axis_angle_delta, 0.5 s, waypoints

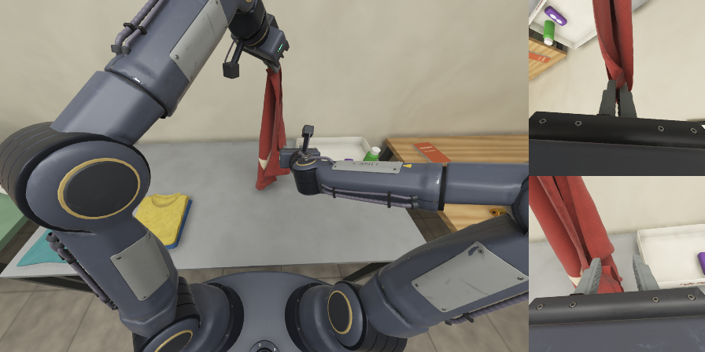R 506 -99 307, 90 2 -43, 2 -100 0, 44. L 562 -25 541, 63 -36 -69, 61 78 15, 3. Base. Head 0 50. Camera 49 -1 710, 64 0 -77, 0 -100 0

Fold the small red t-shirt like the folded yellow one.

right position: -2.8 -0.1 0.6; rotation: -0.06 0.62 0.78 7.9
left position: -0.8 3.0 -0.3; rotation: 0.88 -0.10 -0.46 17.8; gripper: 0.6
base: 0.0 0.0 0.0
head: 0.1 -0.2
